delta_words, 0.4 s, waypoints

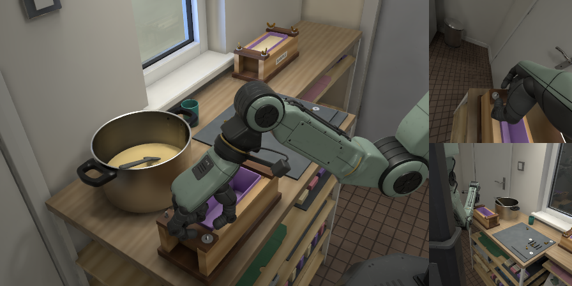R -41 578 495, 3 100 0, -92 2 -38, 17, tips 22 31 129, 23 82 131, 8 53 89, -14 48 80. Base. Camera 703, -3 60 80, 100 4 0

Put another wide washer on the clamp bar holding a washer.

R right 17 up 30 away 51 cw 6 open 1t500499500i500500499m500500500r500500500 B500500500
